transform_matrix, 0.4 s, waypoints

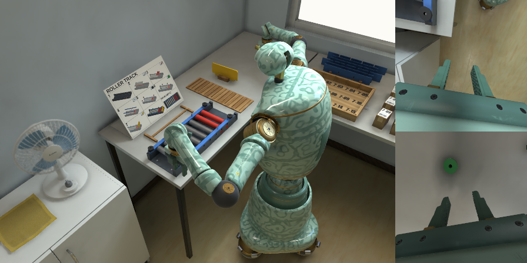R 386 -724 861, -1 -1 -100, -95 -30 1, 44. L 361 438 974, 1 0 -100, -97 25 -1, 41. Base. Camera -151 1136 1998, 37 -63 -69, -88 -47 -5
right matrix: 0.301 -0.953 -0.012 0.386 -0.953 -0.301 -0.011 -0.724 0.007 0.014 -1.000 0.861; gripper: 0.044
left matrix: -0.253 -0.967 0.008 0.361 -0.967 0.253 0.001 0.438 -0.003 -0.008 -1.000 0.974; gripper: 0.041
base: 0.000 0.000 0.000

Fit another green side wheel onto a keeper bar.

right matrix: 0.301 -0.953 -0.011 0.386 -0.953 -0.301 -0.013 -0.723 0.009 0.014 -1.000 0.862
left matrix: -0.253 -0.967 0.008 0.360 -0.967 0.253 -0.002 0.439 -0.001 -0.008 -1.000 0.974
base: 0.008 -0.050 0.020
